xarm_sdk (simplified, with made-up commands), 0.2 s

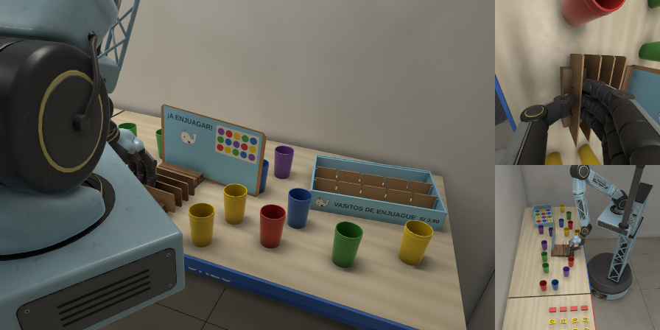R 306 426 60, 36 19 -91, 80 44 41, 0, tips 0 -13 176, 30 10 178, 0 10 178, -30 10 178. Base. Camera 47 -386 584, 53 70 -49, 82 -58 5
arm.set_servo_cartesian([305.8, 425.6, 60.2, 155.7, 0.4, 119.0])
arm.set_gripper_position(0)
arm.move_thumb(0.0, -12.7, 175.7)
arm.move_index(30.3, 9.7, 178.2)
arm.move_middle(0.0, 9.8, 178.0)
arm.move_ring(-30.3, 10.2, 177.7)
base.move(0.0, 0.0, 0.0)

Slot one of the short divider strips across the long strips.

arm.set_servo_cartesian([306.0, 425.9, 63.6, 155.6, 0.4, 119.1])
arm.move_thumb(0.0, -1.8, 171.2)
arm.move_index(30.3, 4.2, 176.3)
arm.move_middle(0.0, 4.2, 176.0)
arm.move_ring(-30.3, 6.2, 176.4)
